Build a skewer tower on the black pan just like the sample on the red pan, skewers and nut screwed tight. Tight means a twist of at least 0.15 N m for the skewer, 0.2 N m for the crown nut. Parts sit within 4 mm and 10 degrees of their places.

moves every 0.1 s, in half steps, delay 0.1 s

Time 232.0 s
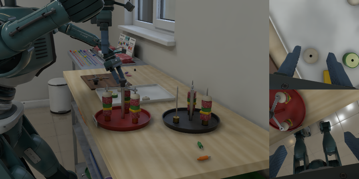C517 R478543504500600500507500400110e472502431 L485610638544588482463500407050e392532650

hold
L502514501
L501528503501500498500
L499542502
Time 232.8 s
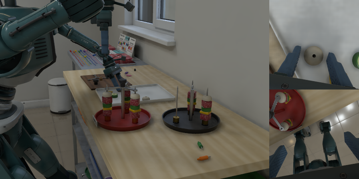C517 R478543504500600500507500400110e472502431 L485620639544588483463500407050e395535650

hold
hold
L500500500500500500483
hold
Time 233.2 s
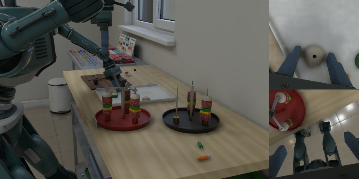C517 R478543504500600500507500400110e472502431 L485621639544588483463500407049e396536650

hold
hold
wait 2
L500484500
L500466500
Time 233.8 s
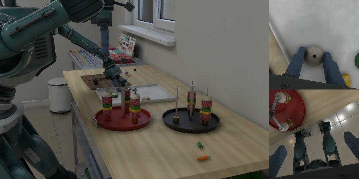C517 R478543504500600500507500400110e472502431 L485621639544588483463500407035e396536650

L507448494
L515440482
L537446461500498500500
L555458440
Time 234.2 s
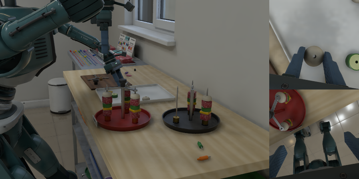C517 R478543504500600500507500400110e472502431 L487611637544588483463500407035e394533650

L569464426
L572466425500498500500
L572466425e576534491
L570466424
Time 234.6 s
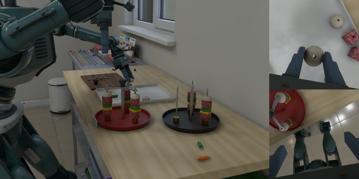C517 R478543504500600500507500400110e472502431 L500603623544588483464500407035e404540650

L570464424501498498500
L570466424
L570466424500498500500
L570466424500498500500
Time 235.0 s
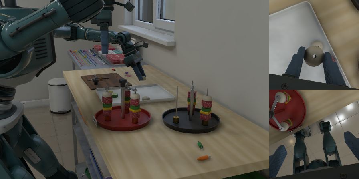C517 R478543504500600500507500400110e472502431 L515595606545588484466500406035e422546646

L570466424
L570466424
L570466424501498498500
L570466424
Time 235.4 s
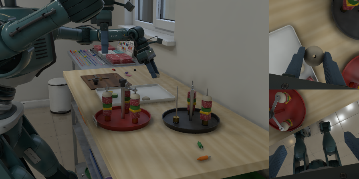C517 R478543504500600500507500400110e472502431 L530588590545588484466500406035e441549636

L570470424500498500500
L570472424500498500500
L570478424
L566482429501498498500
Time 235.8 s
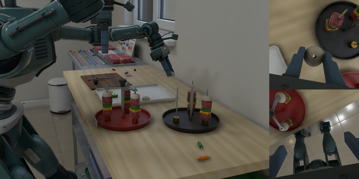C517 R478543504500600500507500400110e472502431 L545581573544588485468500405035e458547621

L551488445
L535492464
L517498483
hold
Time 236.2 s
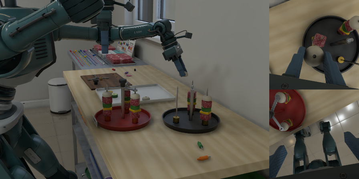C517 R478543504500600500507500400110e472502431 L556579561545588485469500405035e468544606

hold
hold
hold
L512500492
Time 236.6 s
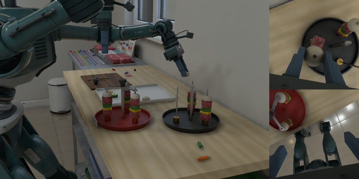C517 R478543504500600500507500400110e472502431 L557579561545588485469500405035e468544605

L525502484
L533504474
L533506474
L524512482
